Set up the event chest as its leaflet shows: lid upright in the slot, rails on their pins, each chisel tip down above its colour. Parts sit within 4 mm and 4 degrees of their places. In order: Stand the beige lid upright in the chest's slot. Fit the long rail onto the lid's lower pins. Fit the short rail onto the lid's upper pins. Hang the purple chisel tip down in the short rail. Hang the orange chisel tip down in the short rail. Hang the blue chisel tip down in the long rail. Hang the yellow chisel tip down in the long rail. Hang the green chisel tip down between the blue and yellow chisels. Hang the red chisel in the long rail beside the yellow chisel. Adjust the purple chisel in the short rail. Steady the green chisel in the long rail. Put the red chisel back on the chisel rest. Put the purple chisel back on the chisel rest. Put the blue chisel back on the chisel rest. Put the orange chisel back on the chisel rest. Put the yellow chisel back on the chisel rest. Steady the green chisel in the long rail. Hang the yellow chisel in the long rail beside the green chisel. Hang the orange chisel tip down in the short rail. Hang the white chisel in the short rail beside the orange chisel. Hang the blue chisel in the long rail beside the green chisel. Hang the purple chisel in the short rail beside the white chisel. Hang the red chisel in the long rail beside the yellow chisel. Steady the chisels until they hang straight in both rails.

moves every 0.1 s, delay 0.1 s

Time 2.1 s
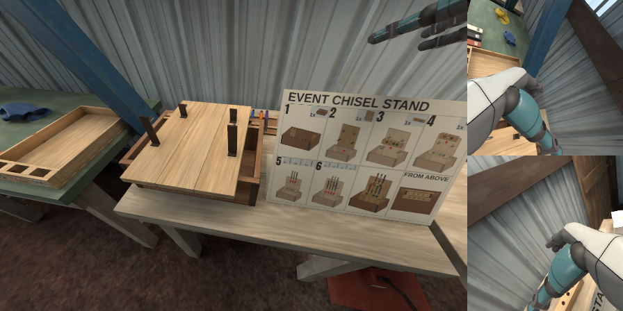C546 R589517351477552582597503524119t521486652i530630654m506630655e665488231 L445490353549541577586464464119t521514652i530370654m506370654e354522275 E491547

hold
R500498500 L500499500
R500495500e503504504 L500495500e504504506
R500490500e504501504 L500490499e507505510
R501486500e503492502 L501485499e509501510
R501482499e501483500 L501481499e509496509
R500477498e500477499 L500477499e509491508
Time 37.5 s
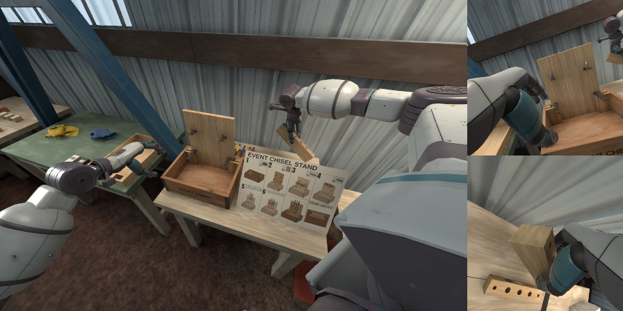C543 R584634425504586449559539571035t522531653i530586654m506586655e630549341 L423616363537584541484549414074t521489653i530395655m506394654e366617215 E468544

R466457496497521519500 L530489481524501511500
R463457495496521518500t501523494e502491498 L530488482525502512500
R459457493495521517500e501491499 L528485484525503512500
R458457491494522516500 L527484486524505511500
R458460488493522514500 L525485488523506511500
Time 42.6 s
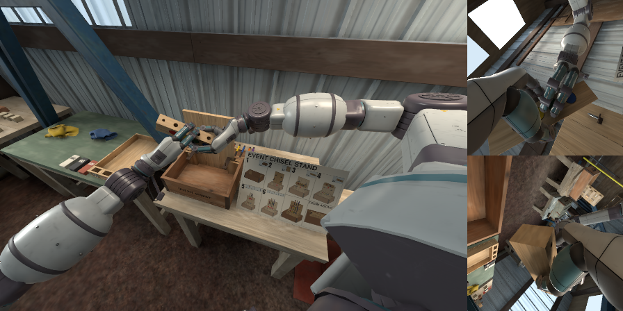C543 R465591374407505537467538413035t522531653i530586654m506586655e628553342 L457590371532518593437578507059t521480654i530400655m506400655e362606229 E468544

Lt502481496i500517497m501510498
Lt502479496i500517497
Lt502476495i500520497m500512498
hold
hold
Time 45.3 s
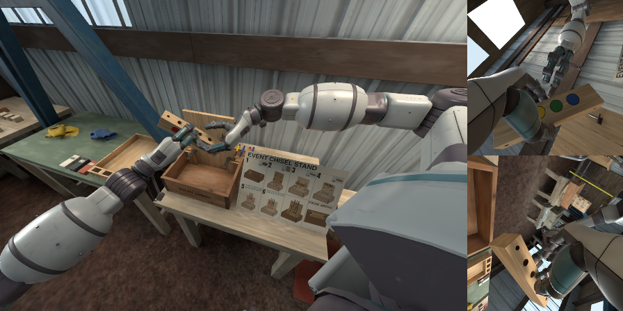C543 R477585366405519527480534408053t522521653i530595654m506595654e635548336 L457591371532518593437577506050t521477653i530406655m506408654e362606229 E468544

R510513465486488480500e486496513 L499503501499501499500i499513498m500504499
R516517461485489480500e489496510 L500509503497502497500t501482497
R521519462485490481500 L500520507493504494500
R523519466487492482500 L500533510489506490500
R520515475490494485500 L499544515485507487500
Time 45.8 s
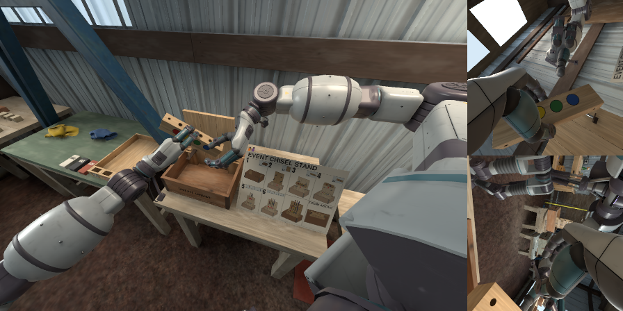C543 R485593348414551500507511401053t522521653i530595654m506595654e631547340 L458595373535521591441580504050t521478653i530406655m506408654e362605230 E468544

R515511484493496489500 L498554519482508484500
R509507491495497493500 L499556522481509483500
L500553524481509483500e510491534
L502543526483508486500
L504533528486506489500
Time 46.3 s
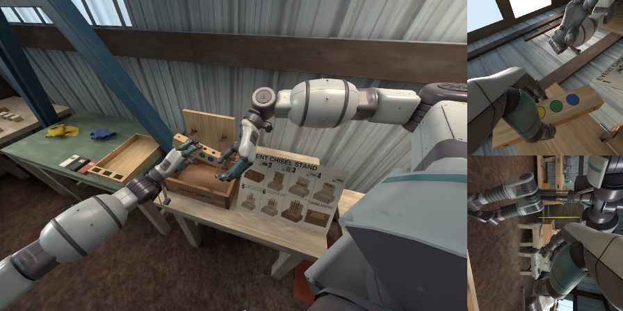C543 R492598339424564488514498401053t522521653i530595654m506595654e631547341 L458621381555534576464592485050t521478653i530406655m506408654e365602242 E468544

L506522527490504493500
L507513524494502496500
L505506518
L504503512
R500500499 L502501507
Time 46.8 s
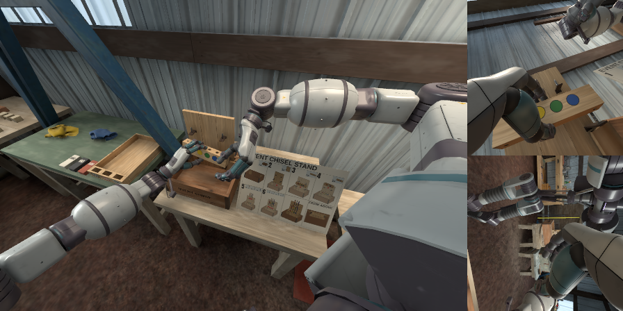C543 R491598339424564488514498401053t522521653i530595654m506595654e630547341 L461632394565537566474593473050t521478653i530406655m506408654e372600258 E468544

L501500503500499500500
hold
hold
L500498500501499498500
L499497499502499496500
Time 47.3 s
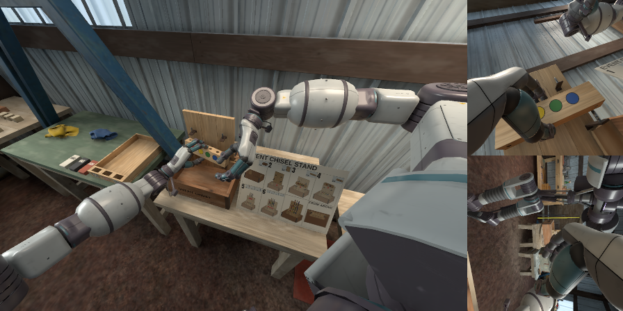C543 R492598339424564488514498401053t522521653i530595654m506595654e630547341 L461633395565537566474593473050t521478653i530406655m505408655e374601259 E468544

L499497498503497494500
L498497498505496493500
L499500497505494494500
L499501498506493495500
L501503498506492497500
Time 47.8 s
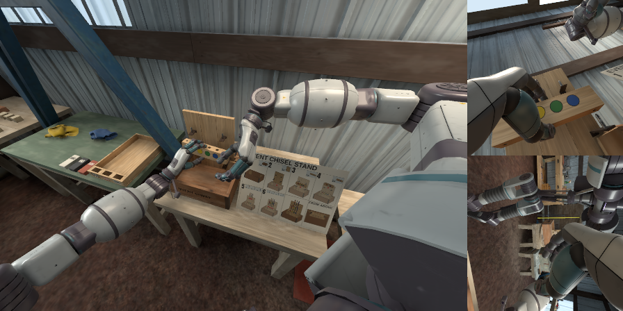C543 R492598339424564488514498401053t522521653i530595654m506595654e630547341 L461632395564528571484596477050t521478653i530406655m506408654e377608255 E468544

L501505498506492497500
L500504499505492498500
L499503499504494499500
hold
Le501500501
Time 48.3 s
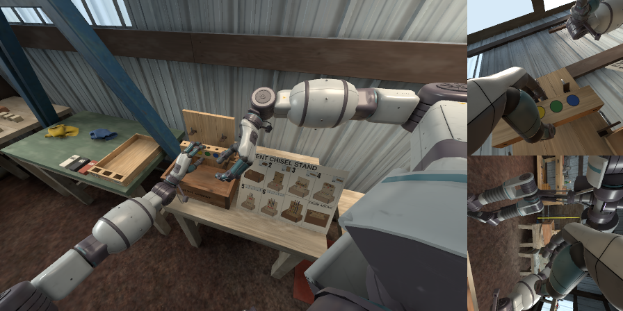C543 R492598339424564488514498401053t522521653i530595654m506595654e630547341 L460633395555519581490598484050t521478653i530406655m506408654e383619250 E468544

hold
hold
hold
hold
L501499499
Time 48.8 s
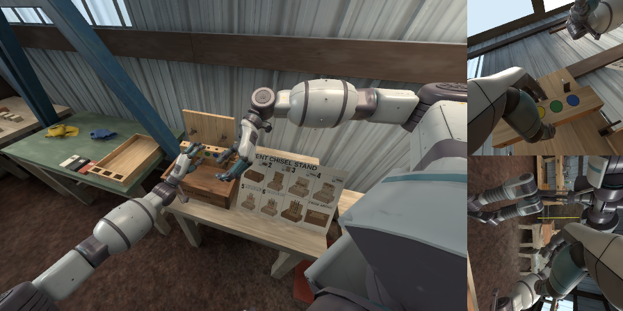C543 R491598340424564488514498401053t522521653i530595654m506595654e630547341 L460633395555518581490598484050t521478653i530406655m506408654e383619250 E468544

hold
L501499500
hold
L500499500
hold
L500500499501500499500
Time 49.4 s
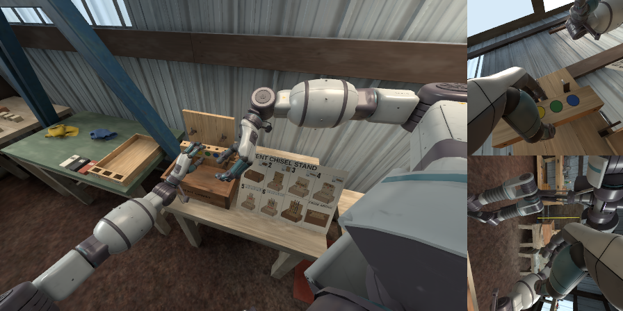C543 R491598340424564488514498401053t522521653i530595654m506595654e630547341 L461633395555518581490598484050t521478653i530406655m506408654e383619250 E468544

L500500500501501499500
L500500500500503499500
L499500501500504499500
L499501501500505498500
L499501501500505498500
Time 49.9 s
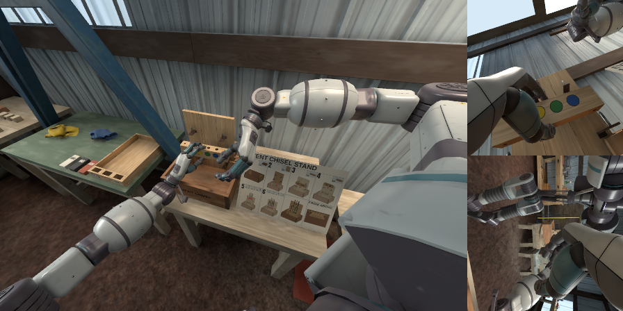C543 R491598340424564488514498401053t522521653i530595654m506595654e630547341 L460633395559517579492599485050t521478653i530406655m506408654e383618252 E468544

L499500501500505498500
L499500500500504499500
Lt502483497m501504499
L500500500500501500500
L500500500
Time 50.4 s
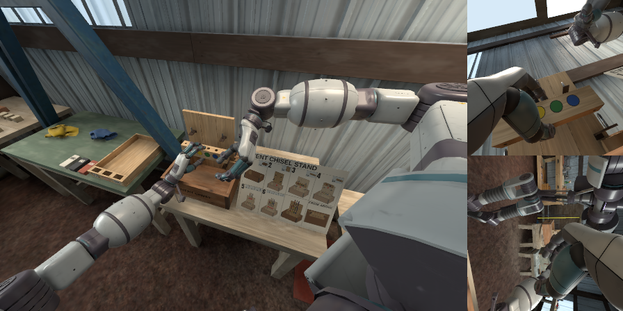C543 R491598340424564488514498401053t522521653i530595654m506595654e630547341 L460634395564516575493599486050t521478653i530406655m506408654e383615255 E468544

hold
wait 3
L500500500
L500501500499499499500
L500503500
L500505500498499500500
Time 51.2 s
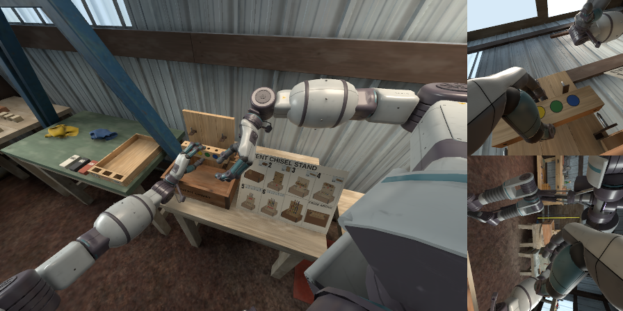C543 R491598340424564488514498401053t522521653i530595654m506595654e630547341 L460634395564516575494599485050t521478653i530406655m506408654e383616255 E468544

L500505500
L501505500498499501500t503482497
L501504500498498501500
L501504500498496501500
L501505499499495501500
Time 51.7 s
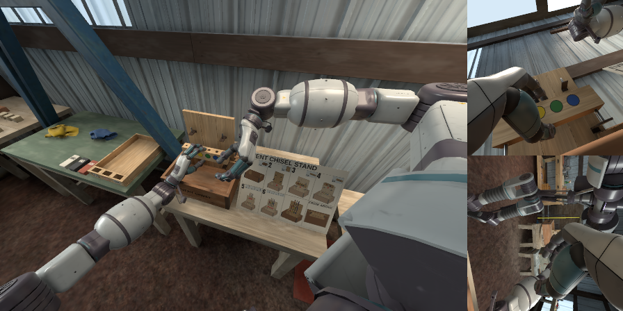C543 R491598340424564488514498401053t522521653i530595654m506595654e630547341 L460637395562519576493598481050t521478653i530406655m506408654e383617254 E468544

L501506498499495501500e501508493
L501504499499495500500
L501504500499495500500
L501505500500496500500
L501505499501497500500
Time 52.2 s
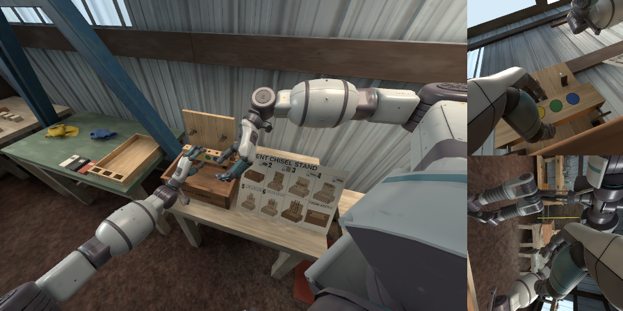C543 R492598339424564488514498401053t522521653i530595654m506595654e630547341 L461639395555522580492597478050t521478653i530406655m506407655e384620250 E468544

R500500500 L500500500500500500500
L500498500501499498500
hold
L501500499
hold
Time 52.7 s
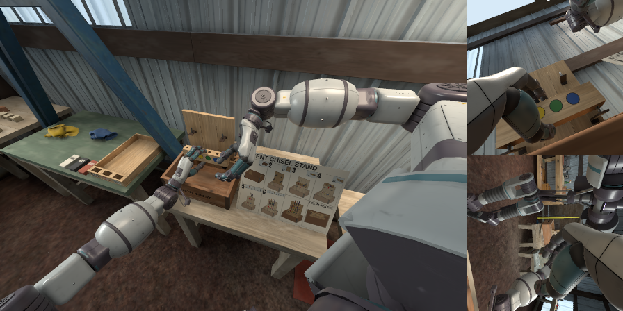C543 R492598339424564488514498401053t522521653i530595654m506595654e630547341 L461640394554524581492597477051t521478653i530406655m506407655e384621248 E468544

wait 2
Lt501483497i500511498m500505498
L501500500501499499500t500492499i500505499m500502499
L501500501t501500500i499500500m500499500
Lt501500500i500499500
Lt501500500i500499500m500499500
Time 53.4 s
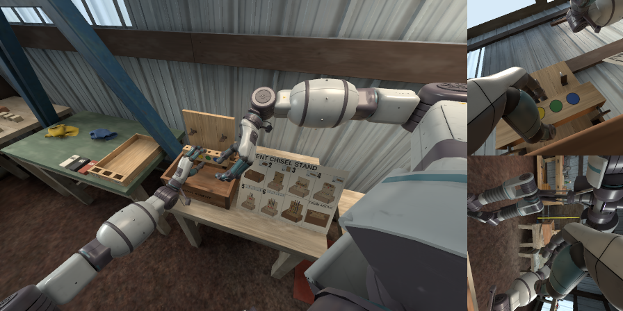C543 R492598339424564488514498401053t522521653i530595654m506595654e630547341 L461640395554523581493597478053t521480653i529406655m506407655e384622249 E468544

Li500499500m500499500
Lt499500500i500498500m500498500
Lt500503500i500495500m500494500
Lt500507500i500492500m500491500
Lt500510500i500490500m500490500
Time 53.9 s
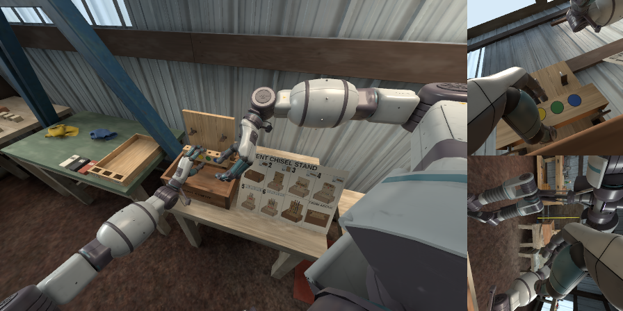C543 R492598339424564488514498401053t522521653i530595654m506595654e630547341 L461640395553523581493597478062t521485653i530402655m506402655e384622249 E468544

Lt500512500i500490500m500490500
Lt500510499i500493500m500493500
Lt500506499
Lt501500500
Lt500496501
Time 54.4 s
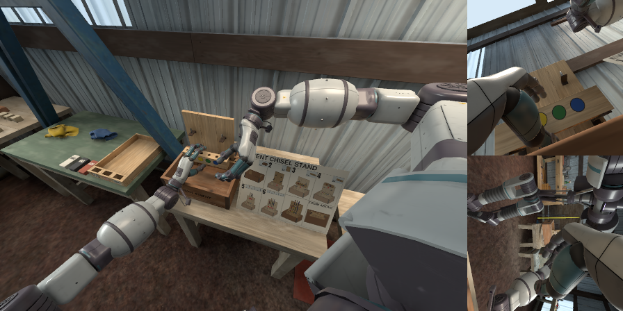C543 R492598339424564488514498401053t522521653i530595654m506595654e630547341 L461640395553523581493597478089t521499653i530390655m506390655e385622249 E468544

hold
L500501501t500497500
Lt500497500
L500501501
L501502501
Lt500497500
L501502502
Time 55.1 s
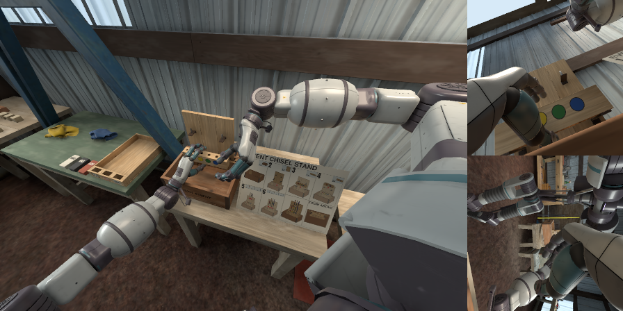C543 R492598339424564488514498401053t522521653i530595654m506595654e630547341 L461640395553524581492597477085t521495653i530390655m506390655e385622249 E468544

hold
hold
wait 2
L500501500501500499500
L499500497499500500500
L497499491495501501500
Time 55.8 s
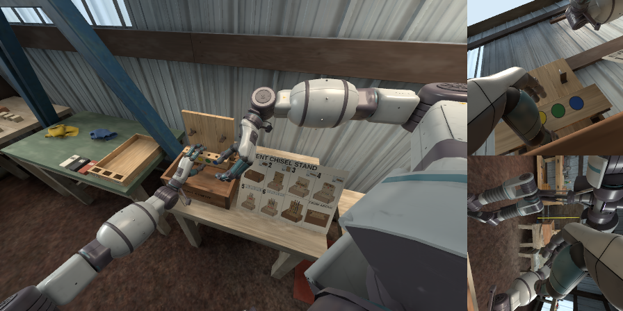C543 R492598339424564488514498401053t522521653i530595654m506595654e630547341 L461641395553525581492597476083t521494653i530390655m506390655e384622248 E468544

L495497485492501502500t500501500
L493496483492500502500
L495496485494500501500
L497498491497500501500
hold
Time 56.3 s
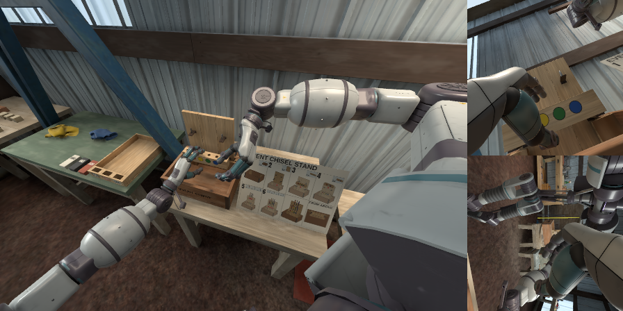C543 R492598339424564488514498401053t522521653i530595654m506595654e630547341 L458640388552536578489593465083t521494653i530390655m506390655e378620241 E468544

hold
hold
hold
hold
hold
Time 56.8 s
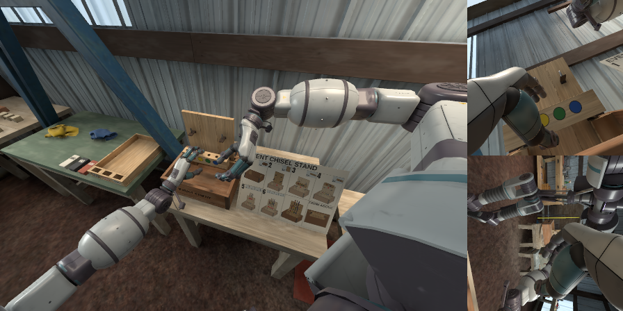C543 R492598339424564488514498401053t522521653i530595654m506595654e630547341 L458640388552536578488593465083t521494653i530390655m506390655e377620240 E468544

hold
hold
R503499506t500498500i500502500m500502500 L499497499t500496500i500503500m500503500
R507498513500501500500 L498492496i500504500m500504500
R513497525499502500500 L497483490500499503500t500497500i500501500m500501500
R519497534499503500500 L497476483499499506500t500491500i500505500m500503499
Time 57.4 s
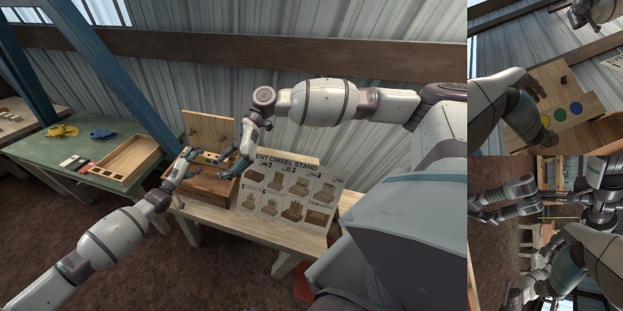C543 R493597342424564488514498401056t521520653i530596654m506597654e631547340 L458638387552536578488593465078t521491653i530392655m506393655e377619239 E468544

R524497544499503501500 L495470474499498512500t500499500i501500500m500501500
R528497550499504501500 L494466465499499516500t500494500i500504500m500503500
R530500553498504500500 L493468456499501521500t500503500i500499500m499500500
R531502553498505500500 L491468450499503524500
R531506552499505500500 L489472447500505524500i500499500m500499500
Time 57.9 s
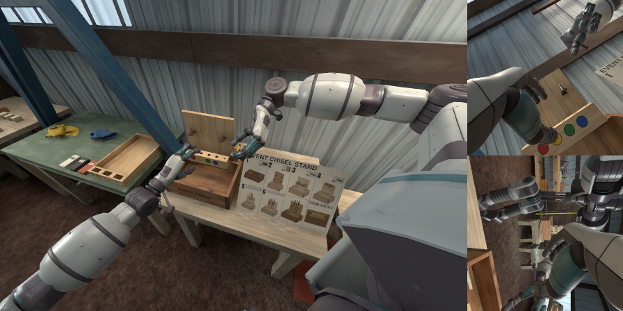C543 R505596364423563491508496400057t521520653i530597654m506597654e634547338 L455624373541548578468587463070t522486653i530396655m506395654e368617224 E468544

R531509551499505501500e498499502 L488475446501507523500
R532514549498505501500 L486478447503508520500
R533518548498505500500 L484480450505509517500
R535525543498505500500 L486486461508509512500
R537529538498505500500 L490491473510508507500
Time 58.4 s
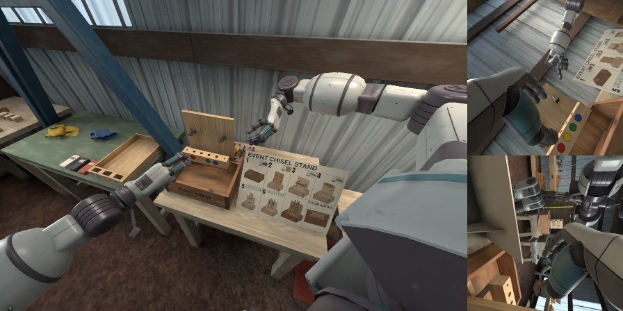C543 R522601389421561495500492400057t521520653i530597654m506597654e633548339 L448612346527557577434570471074t521489653i530395655m506394654e348589207 E468544

R540534531498506500500 L498501488508507503500
R542536525498506500500 L502506499507506501500
R545537516499505500500 L504508506
R547538509499504500500 L504507507502502499500
R549536502499504500500 L503503505
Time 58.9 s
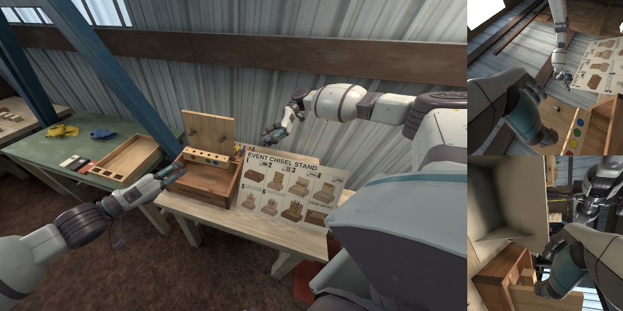C543 R543617404420560499492488401057t521520653i530597654m506597654e632551339 L446611340532549582427568488074t521489653i530395655m506394654e344578204 E468544

R550535497498504500500 L501501501500500500500
R551533493499503500500
R552533491499503500500
R552532489499503499500
R551532489500503499500
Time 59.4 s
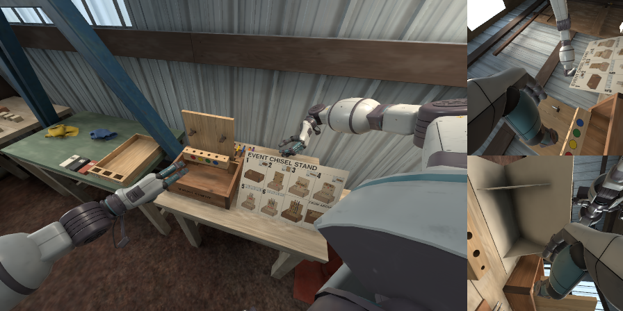C543 R568635403419559502486485402057t521520653i530597654m506597654e636554334 L447612341532548582428568489074t521489653i530395655m506394654e345579206 E468544

R549531488501504498500
R546532487501504498500
R538531488502504497500e504498496
R528530491502504497500e502501497
R515526496502504497500e500502499
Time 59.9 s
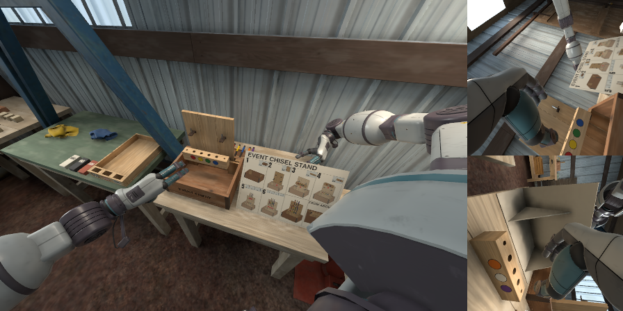C543 R592651396421561508479486403057t521520653i530597654m506597654e640555330 L447612341532548582428568488074t521489653i530395655m506394654e345579206 E468544

R506524497501503497500
R499516501 L500501500
R497510501501500498500
R497505501
hold
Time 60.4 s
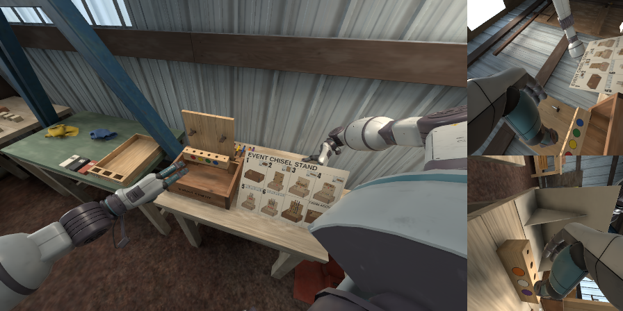C543 R596661395424563513475490404057t521520653i530597654m506597654e639557331 L447612341532548582428568488074t521489653i530395655m506394654e345579206 E468544

hold
R500500500
R500501500
R499505500
R497509501500501501500
R495515502
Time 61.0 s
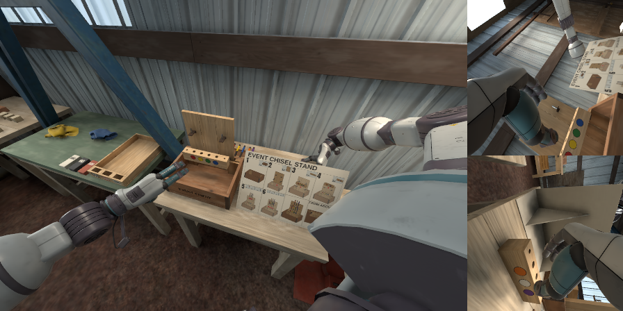C543 R595663396424564513475490404057t521520653i530597654m506597654e638558332 L447612341532548582428568488074t521489653i530395655m506394654e345579206 E468544

R494519502
R493522503
R493522502
R495517502
R496512501
